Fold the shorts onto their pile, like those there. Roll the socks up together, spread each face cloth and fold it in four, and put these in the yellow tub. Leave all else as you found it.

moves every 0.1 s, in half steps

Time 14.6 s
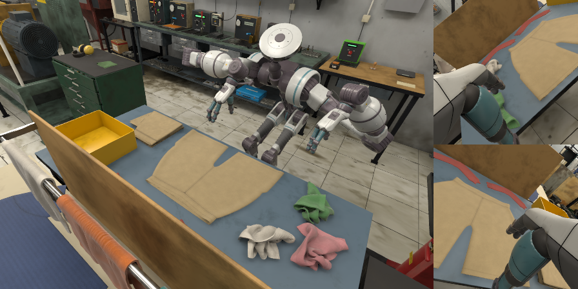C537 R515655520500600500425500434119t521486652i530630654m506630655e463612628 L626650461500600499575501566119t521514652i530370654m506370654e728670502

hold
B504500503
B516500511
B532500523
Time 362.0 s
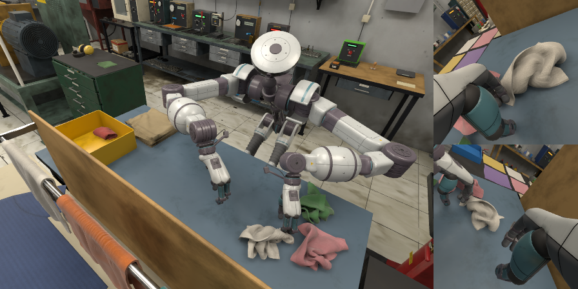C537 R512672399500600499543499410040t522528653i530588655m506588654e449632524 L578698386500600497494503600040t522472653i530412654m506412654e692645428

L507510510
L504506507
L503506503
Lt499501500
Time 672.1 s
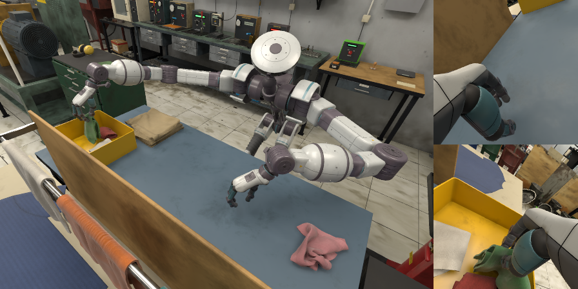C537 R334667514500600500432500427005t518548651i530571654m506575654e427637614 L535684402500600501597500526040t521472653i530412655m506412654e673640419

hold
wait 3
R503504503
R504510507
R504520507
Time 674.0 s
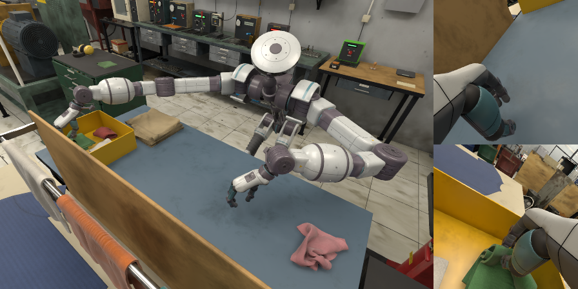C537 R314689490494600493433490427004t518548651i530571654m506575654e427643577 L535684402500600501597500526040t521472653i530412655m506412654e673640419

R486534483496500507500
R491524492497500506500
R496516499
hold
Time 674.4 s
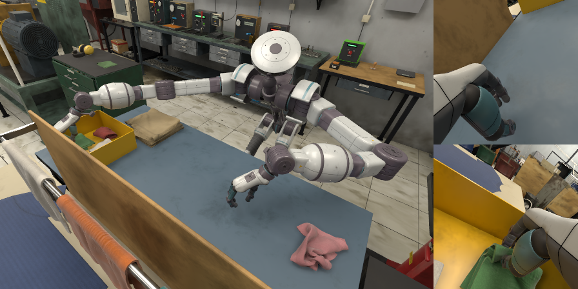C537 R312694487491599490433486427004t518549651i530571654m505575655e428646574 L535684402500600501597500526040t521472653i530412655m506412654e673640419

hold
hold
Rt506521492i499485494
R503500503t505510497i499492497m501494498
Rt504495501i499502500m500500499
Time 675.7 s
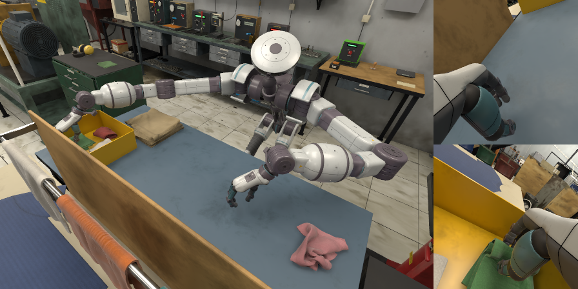C537 R313693489490599490433486427025t521536654i530581655m506580655e427647580 L535684402500600501597500526040t521472653i530412655m506412654e673640419

R501490501t500499500i500501500m500501500
R501480499t500496500i500503500m500504500e497486500
R500472500t500499500i500501500m500501500e499480501
R500460500t500496500i500504500m500503500
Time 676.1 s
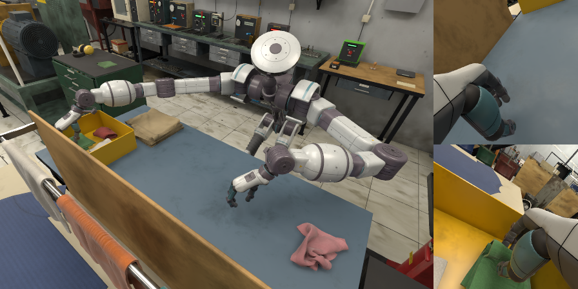C537 R313690489491599490433486427031t521532654i530583655m506584655e427645580 L535684402500600501597500526040t521472653i530412655m506412654e673640419

R501452501t500499500i500501500m500500499
R504444501501500499500t500496500i500503500m500503500
R509436506503500497500t500499500i499500500m500501500
R517428508504500496500t500497500i500503500m500503500
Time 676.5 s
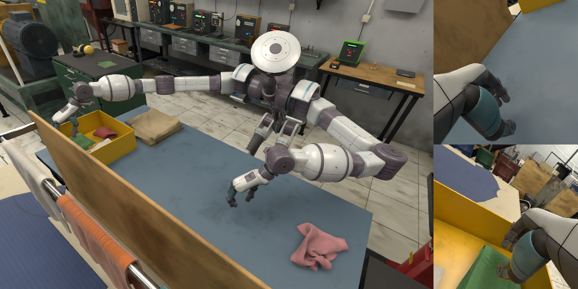C537 R314679490491599491433487427036t521530654i530586655m506586654e426640581 L534684402500600501597500526040t521472653i530412655m506412654e673640419

R521422513504500496500t501500500i500501500m500501500
R526420517504500496500t500498500i500502500m500502500
R530420518t500499500i500501500e496464533
R538422518503498497500e499468544
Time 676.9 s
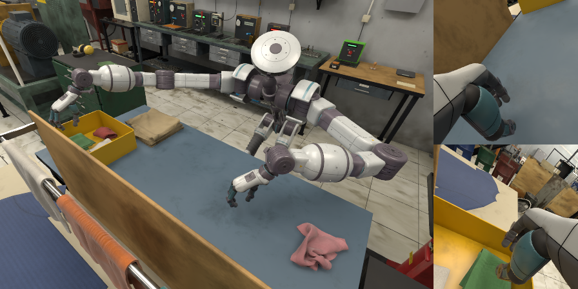C537 R319664493493600493433491427039t521528654i530588655m506588654e426634586 L535684402500600501597500526040t521472653i530412655m506412654e673639419

R548422519501494499500e499472555
R561426521501492499500
R565424522499490499500
R567432523500490497500
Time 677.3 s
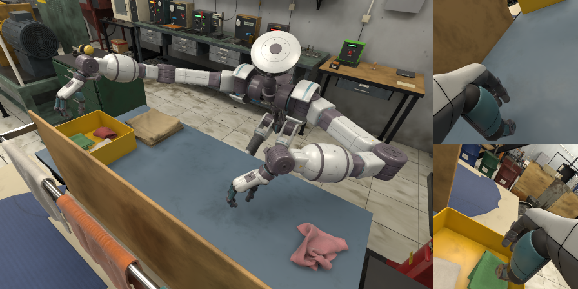C537 R330648497493600493436491424040t521528654i530588655m506588654e426630598 L535684402500600501597500526040t521472653i530412655m506412654e673640419

R561444521500490497500
R548458514500492497500
R533472510500494497500
R517488506501496499500
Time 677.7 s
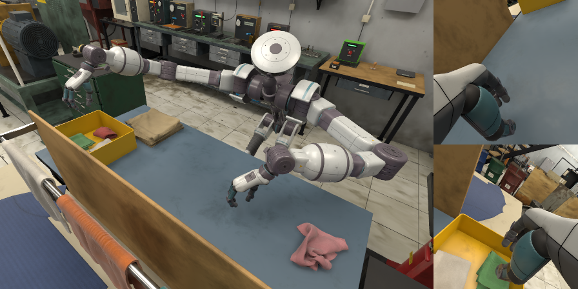C537 R340639500494600493440491420040t521528654i530588655m506588654e427628606 L535684402500600501597500526040t521472653i530412655m506412654e673640419

hold
hold
hold
hold
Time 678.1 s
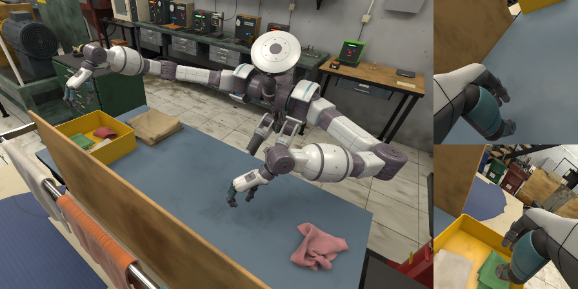C537 R341639500495600494441492420040t521528654i530588655m506588654e427628606 L535684402500600501597500526040t521472653i530412655m506412654e673640419

R518500493 L508494497499498501500
R539500486500498500500 L517488497499496501500
R566498478500496500500e502504524 L528480494500494500500
R585496474500496500500t500499500e502498527 L534478491500490500500t500501500
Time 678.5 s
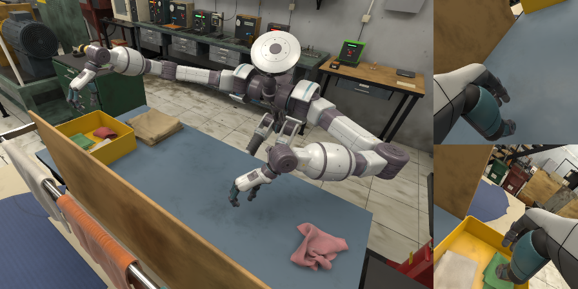C537 R348639498495600494442492419040t521528654i530588655m506588654e427629609 L537682402499600500596501528040t521472653i530412655m506412654e676639420

R597498469501496499500e503500525 L540474488500488500500
R604500465500494497500e502502518 L544472490500488500500
R606502464500494497500e502502516 L545472488501490499500
R609500461500494497500 L544472490501490499500
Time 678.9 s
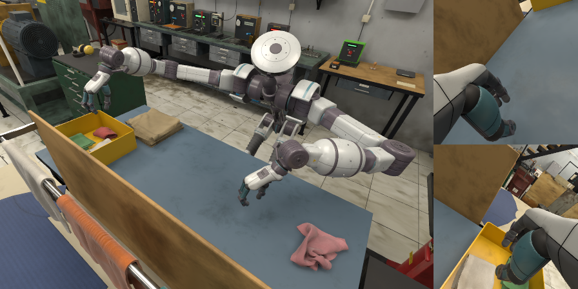C537 R366638492495600494444492418041t521527654i530588655m506588654e428629614 L545678400499600500594501535040t521472653i530412655m506412654e683637423

R609500461503494497500 L544474490500488500500
R609498461503494497500m500501500 L545474488499488499500i500499500m500499500
R607500462501494499500 L545478488499490499500e534486520
R606500461500494497500 L545480488501490499500
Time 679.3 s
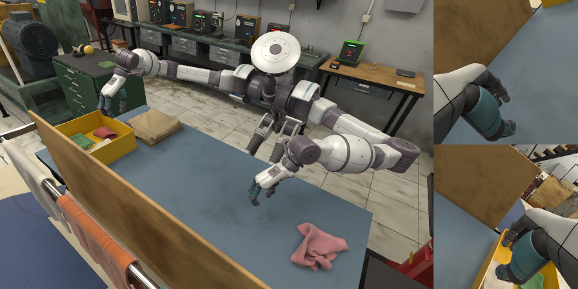C537 R387638485495600495447493416041t521527654i530588655m506589654e427630614 L554672397499600500591501542041t521472653i530411655m506411654e690636427

R606500461501494496500e498492484 L544482490501488499500
R607502459503494497500i500501500e497490472 L545484488500488500500t500501500
R606500461501494499500e497492472 L544486487500490500500
R606502461501494499500e497494466 L547490487500490500500
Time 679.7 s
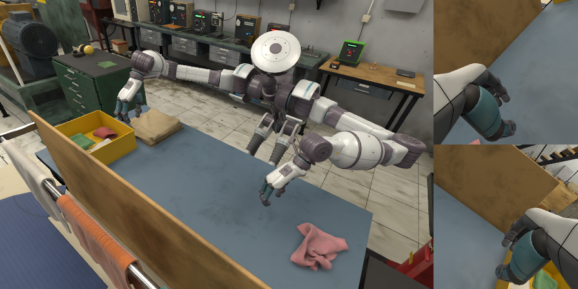C537 R412639476496600495450494413041t521527654i530589655m506589655e427628609 L564669395499600500587500550042t521473653i530411655m506411654e697634431

R606498461501492499500e497492458 L545492488500490500500
R606500461503492497500e497492455 L545494488500490500500
R609508461503494497500e497496452 L547498490501490499500
R606504458500494497500e498492451 L545492488500490500500
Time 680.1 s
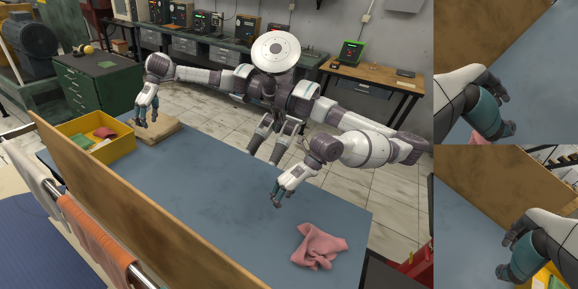C537 R430639469497600496454495411042t521527654i530589655m506589655e426627601 L572667393499600500584501555042t521473653i530411655m506411654e704634436

R606508461501494499500e500492446 L548494488500490500500
R606508461501494499500t500499500e501490442 L548496488500492500500
R607508459501494499500e504488433 L547494487499492499500
R606514461503494497500e505494429 L545498488500490497500
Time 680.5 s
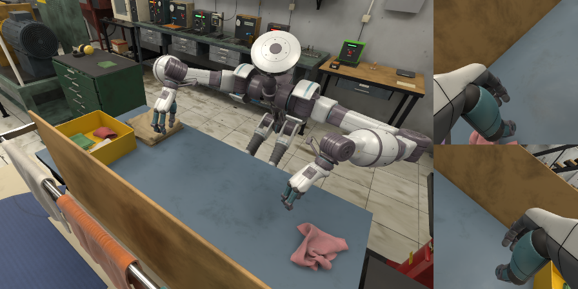C537 R452640461498600496457496410042t521527654i530589655m506589655e426625589 L581666390499600500580501560042t521473653i530411655m506411654e710634441

R604514460503494497500e508492426 L547494487500490500500
R606514461501492499500e512490422 L547496487500490500500
R606514461503492500500e513490421 L548496488500492500500
R607516459501494499500e518490416 L547498490500492500500
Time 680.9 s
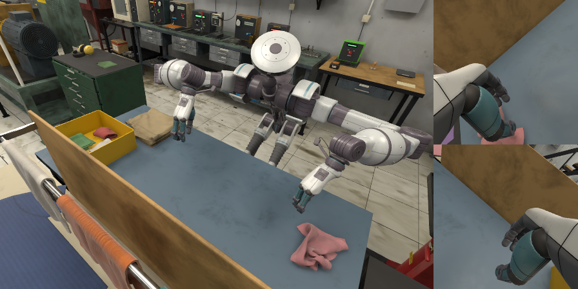C537 R476643453499600498462498407042t521527653i530589655m506589655e428623574 L592666387499600500575500566042t521473653i530411655m506411654e716634447

R606516458501494499500e521490416 L548496488500492500500
R606518458501494499500i500501500m500501500e523490416 L549498487500490500500t500501500i500499500m500499500
R604518460501492499500 L548496485500490500500
R606518458501494499500 L547498487500492500500
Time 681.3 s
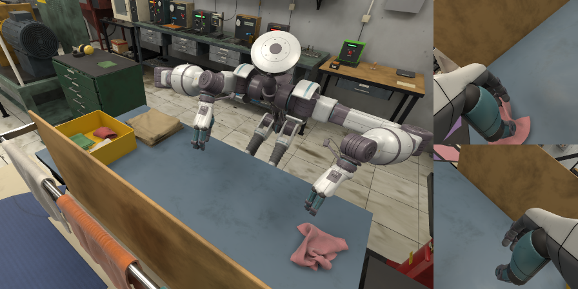C537 R497647444499600499466499406043t521527653i530590655m506590655e433621556 L601665385499600500571501571043t521474653i530410655m506410654e721635452

R604518457500494500500 L545498485501492499500
R603518455500494500500e540490413 L547498484501492499500
R601520457500492500500 L547500484500490500500
R603518455500492500500t500499500 L547498487499490499500
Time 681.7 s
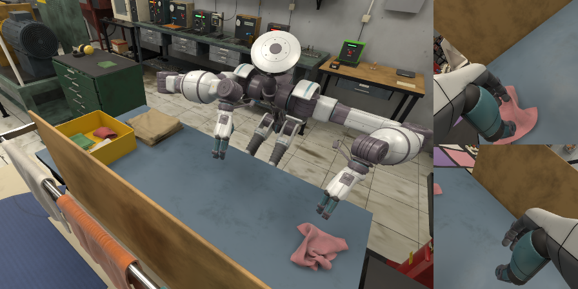C537 R517650435499600500470500404043t521527653i530590655m506590655e441620538 L611664381499600501567500575044t521474653i530410655m506410654e725634457

R604518457500492500500 L547500487499492499500
R603516455500492500500e559498415 L545500483500492500500
R601518454499492499500e559492423 L544502481500492500500
R601518451499492499500 L545500483500490500500
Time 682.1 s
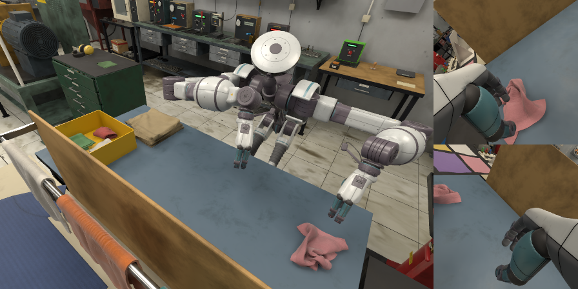C537 R538654427499600500476500403044t521526653i530590655m506590655e452619521 L620665378499600501562500578044t521474653i530410655m506410654e728635462

R600518452499494499500 L544500484500492500500
R600520452500492500500 L544502484500492500500
R599520451500492500500e574500430 L542504483500492500500
R600522450499492499500e576502434 L544504481499492499500
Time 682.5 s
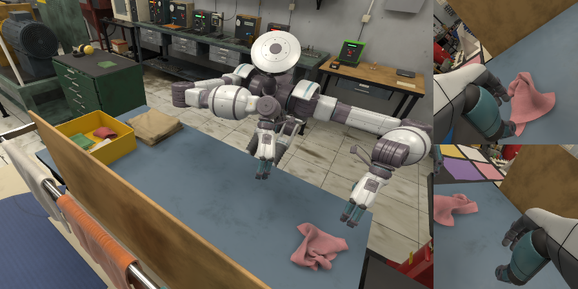C537 R558658417500600501481501402044t521526653i530590655m506590655e467620505 L628665375499600501557500582044t521474653i530410655m506410654e731635466

R600520450497492500500e577502439 L544504481499492499500
R600522450497492500500e582508440 L544504481500492500500
R600522450499490499500e582502446 L541506481500490500500
R597522450499490499500e583468455 L541508481500490500500
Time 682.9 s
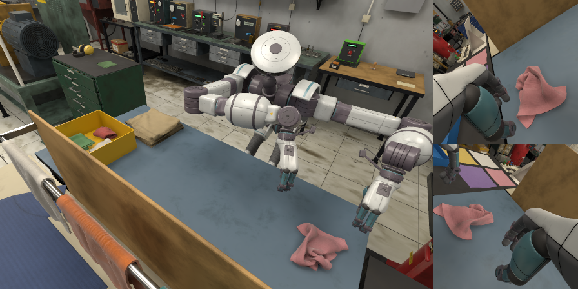C537 R579662407500600501487501401044t521526653i530590655m506590655e483621493 L637666371499600501552500585044t521474653i530410655m506410654e733635469

R587518454499492499500e578438470 L537506483500492500500e504502510
R572512461497494500500e568446477 L534504486500494500500e506504508
R552512473e549480481 L524502490
R534508480497496497500e531500486 L513500493497498500500
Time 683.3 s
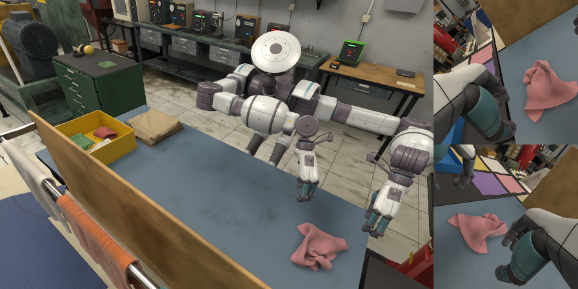C537 R594666399499600501491501400044t521526653i530590655m506590655e497612487 L644667368499600501548500587044t521474653i530410655m506410654e734635471

R517506489 L506504497
hold
hold
hold
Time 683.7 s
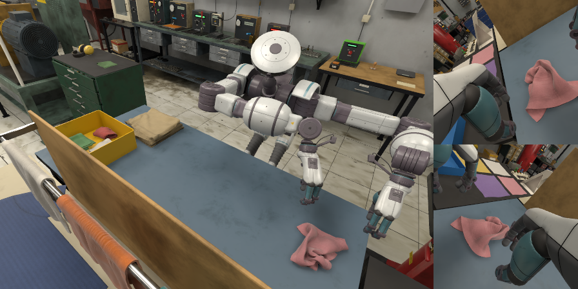C537 R596666397500600500492500400044t521526653i530590655m506590655e499612486 L645667367499600500548500588044t521474653i530410655m506410654e735636472

hold
R500504494500492500500
R503506489497484500500 L499502499500502500500
R505510480497476500500 L497504500500504500500
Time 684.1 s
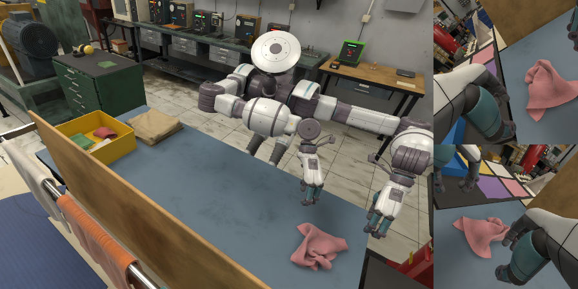C537 R596667397500600500496500400044t521526653i530590655m506590655e498614486 L645667367499600500548500588044t521474653i530410655m506410654e735635472

R508510477496468499500 L499506501497506500500
R508514474496464499500 L500508500497508500500
R508516474494462497500t501501500i500499500m500499500e490530499 L500508500496508501500i500501499
R510518473496462496500 L497510500497508503500t500499500m500501500
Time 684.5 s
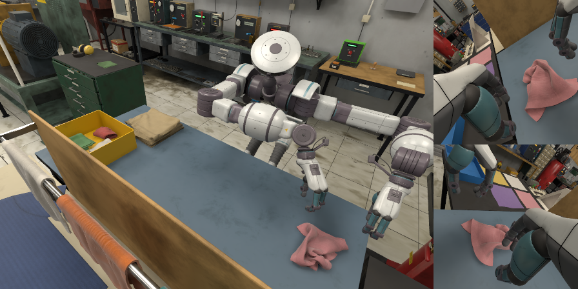C537 R598669391501600497521497402044t521526653i530590655m506590655e497619486 L644668367499600498553502585043t521474653i530411655m506410654e735635473

R508520474497464497500i500499500 L497512503496508504500i500501500
R507520476497466497500t500501500 L496512501496508504500t501497500i500502500
R507520476496468499500i500499500 L496512501496510504500t500500501i500500501m500501500
R507520479496470499500 L494514500496510504500t500499500i499500500
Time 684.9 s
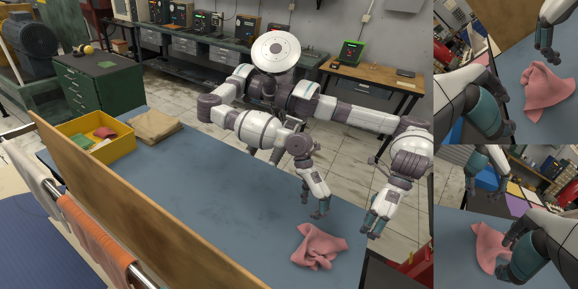C537 R600673386502600496544495410042t522527654i530589655m506589655e497627485 L643671368497600495558506581040t521472653i530412654m506411654e736636474

R507520482497472497500m500499500e504530496 L494516500494510506500t500496500i500503500m500502500
R506520483497476497500 L494516500494510506500t500499500i500501500m500501500
R507520484497478497500t500501500 L494514500494510506500m499500500
R507522487499482499500 L493514501494510506500t500502500
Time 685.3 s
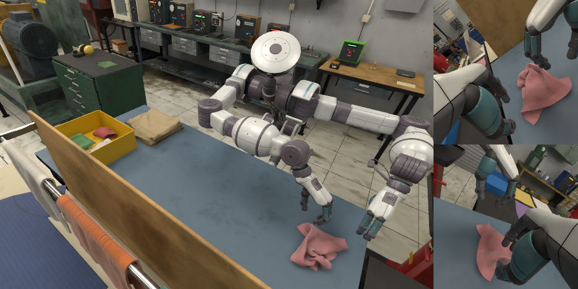C537 R602677383505600495559493420041t522527654i530588655m506588654e498633484 L642674367493599492563511577038t521471653i530413655m506412654e737636476

R504522487499484499500i500499500 L493516501494510506500t500501500
R503524491499486499500 L493518501494510506500
R500522492497490500500t500501500m500499500 L493520499493510507500m501501500
R501522496500494500500 L492518500493512507500
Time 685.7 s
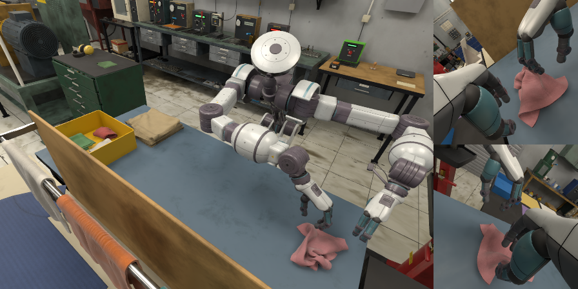C537 R602682381506600494567492426040t522528654i530587655m506588654e500638483 L640677367488599488568517572039t521472653i530413655m505412654e738636478

R501522496500496500500 L492518500493512507500t500499500i500501500
R501524499 L489520500493512507500
R500524500e499508501 L487522499493512507500t500499500m500501500
R500526500e499506501 L483524497493512510500
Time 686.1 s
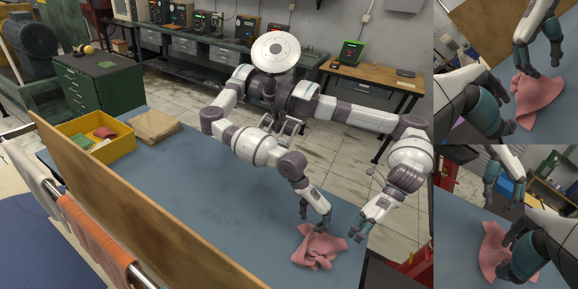C537 R603686380506600494568492428039t522528654i530587655m506587654e501641483 L638681367483597485573523565037t521471653i530414655m506413654e738637479

R500526500 L482524496492512511500t500499500i500501500
R500526500 L482524496493512510500t500497500i500502500
R500520500 L482520496494512509500t500499500i500501500
R499514499 L486516497496508507500
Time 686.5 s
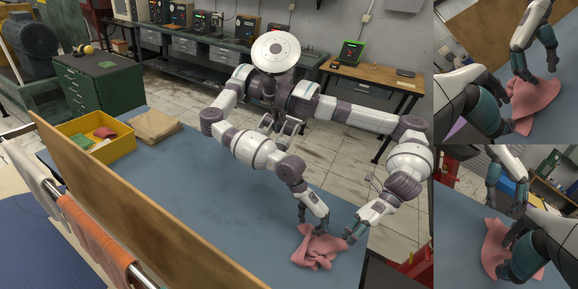C537 R603691380506600494568492428039t522528654i530587655m506587654e501643483 L634685366475595482576531557034t521469653i530415655m506414654e738638478

R500510500 L490512499496506504500t500501500i500499500
hold
hold
hold
R500504500
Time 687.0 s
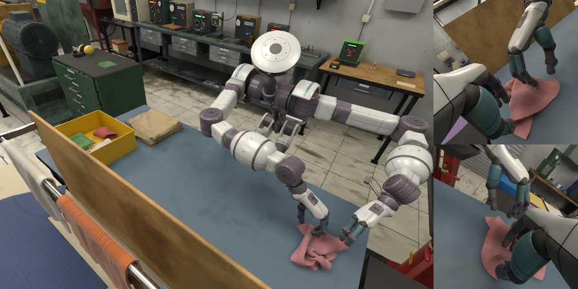C537 R603692380506600494568492428039t522528654i530587655m506587654e501644483 L632687366473594481577534554035t521470653i530414655m506414654e738638477

R500508500
R501512499500502500500
R501516499
R503518500500504500500
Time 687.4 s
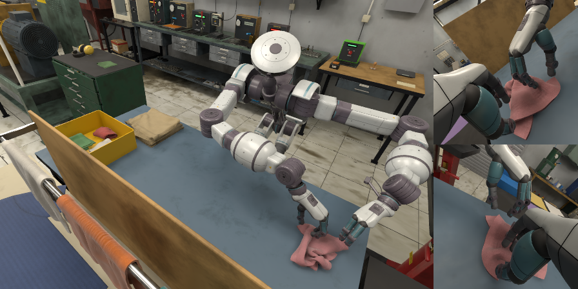C537 R603694380506600494568492427039t522528654i530587655m506587654e501645483 L632687366473594481577534555035t521470653i530414655m506414654e738638477

R503520500
R503518500499504499500
R501520499
R501516499500504500500
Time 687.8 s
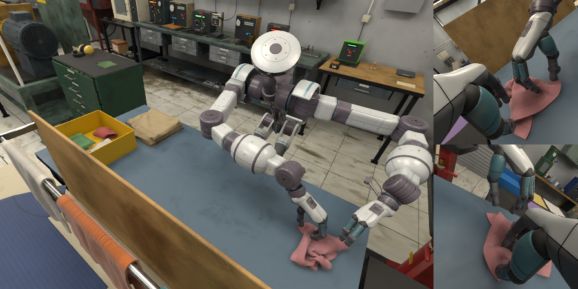C537 R603698380506600493566491425039t522528654i530587655m506587654e501647483 L632687366473594481577534555035t521470653i530414655m506414654e738638477

R501514499
R501514499500502500500
R500514500
R500514500e500498500
